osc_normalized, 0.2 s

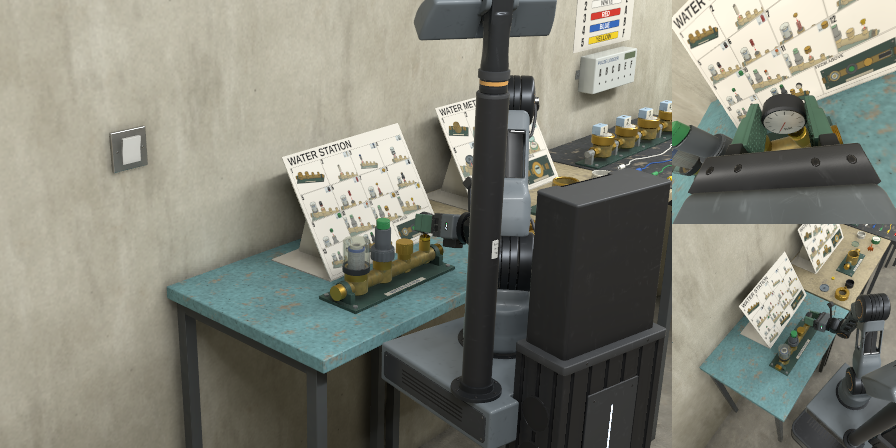R 448 -135 116, 96 24 -14, 20 -94 -28, 48. Camera -1162 1212 885, 78 -53 -35, -56 -83 0

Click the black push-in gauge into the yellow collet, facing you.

[0.000, 0.000, 0.000, 0.000, 0.000, 0.000, -0.41]
